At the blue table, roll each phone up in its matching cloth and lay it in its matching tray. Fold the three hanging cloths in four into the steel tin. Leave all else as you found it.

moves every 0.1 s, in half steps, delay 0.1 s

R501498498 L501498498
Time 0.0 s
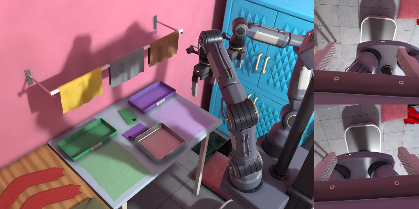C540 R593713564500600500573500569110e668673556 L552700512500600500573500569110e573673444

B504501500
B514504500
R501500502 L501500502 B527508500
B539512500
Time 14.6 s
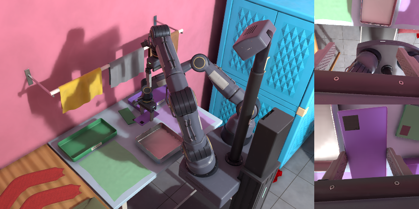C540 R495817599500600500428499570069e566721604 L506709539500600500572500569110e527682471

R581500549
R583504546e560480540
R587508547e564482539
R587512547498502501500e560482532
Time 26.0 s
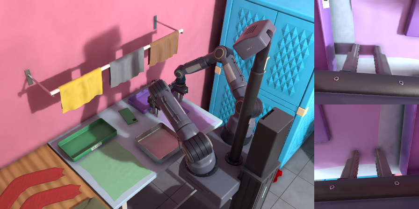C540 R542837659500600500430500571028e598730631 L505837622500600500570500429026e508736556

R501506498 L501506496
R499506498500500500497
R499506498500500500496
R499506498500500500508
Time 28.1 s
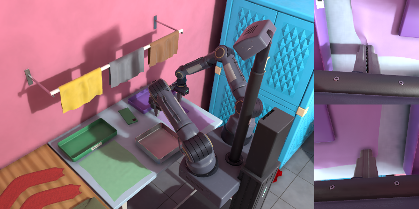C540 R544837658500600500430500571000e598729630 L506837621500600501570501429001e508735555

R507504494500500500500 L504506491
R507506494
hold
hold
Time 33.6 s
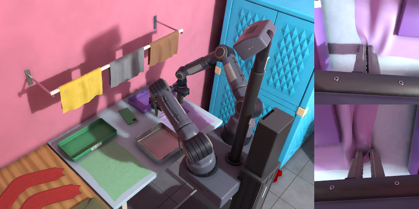C540 R544837655500600499430501571009e598728630 L507837621500600501570501429001e508734555

R501506498502500499497
hold
R502506499500500500500
hold
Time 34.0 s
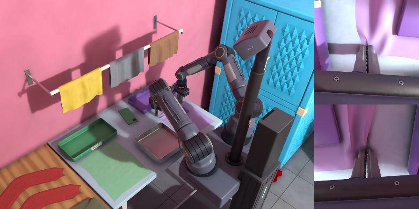C540 R544837655500600500430500571003e598728630 L507837621500600501570501429001e508734555

hold
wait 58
R499498498
hold
R499500498500500500495
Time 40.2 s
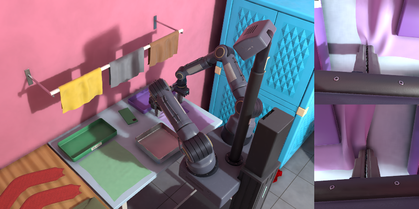C540 R544837655501600500430501571002e598728630 L507837621500600501570500429001e508734555

hold
hold
R502498499500500500510
R501498498500500500507
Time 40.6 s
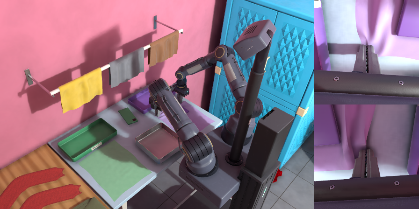C540 R544837655501600499430501571002e598728630 L507837621500600501570501429001e508734555

hold
hold
hold
hold
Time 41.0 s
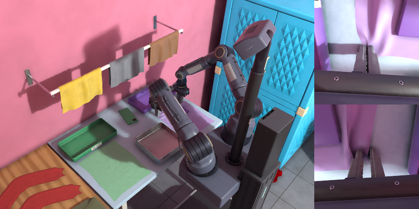C540 R544837655501600499430501571007e598728630 L507837621500600501570501429001e508734555

hold
hold
R500500500500500500495
hold
hold
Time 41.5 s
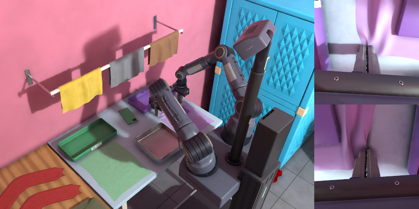C540 R544837656500600499430501571002e598728630 L507837621500600501570501429001e508734555

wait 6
Le485516498
Le473524493
Le471528491
Le473528491
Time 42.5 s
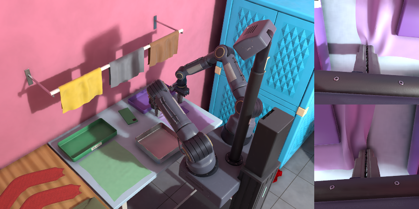C540 R544837656501600499430501571002e598728630 L507837621500600501570501429001e503737553

R501498496502500501500 L500504494
R505498495 L502502493
R509492494502500501500 L504498493
R510482491503500503500 L506492490501500502500
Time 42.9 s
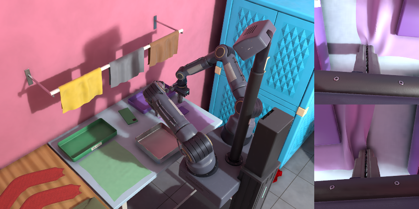C540 R545837655500600500430500571002e599727629 L507837620500600501570500429001e502738552

R511476487505500505500 L507486488503500505500e496484493
R513474486505500505500 L509482487506500507500
R515474486508500506500 L511482487506500507500
R516476483508500508500 L513484486508500508500
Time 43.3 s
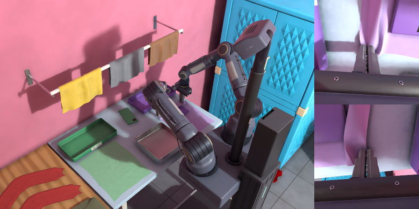C540 R547832653496600504430494571002e603719627 L509834618497600503570505429001e502733550

R516478483511500510500 L514486482511500510500
R518480483513500511500 L517486479513500511500
R520484480514500513500 L517488479514500513500
R520488480514500515500 L516490481514500513500
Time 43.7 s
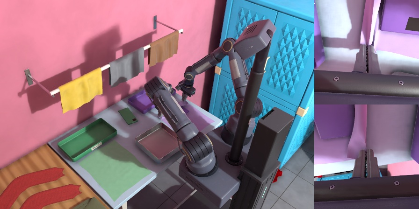C540 R551828650489599513431483570002e607711622 L512831615489599512569516430001e505723548

R520494480516500514500 L516494481514500515500
R518498481516500512500 L514498482514500515500
R514502484513500511500 L509500487511500511500
R509504487508500508500 L506500490508500508500
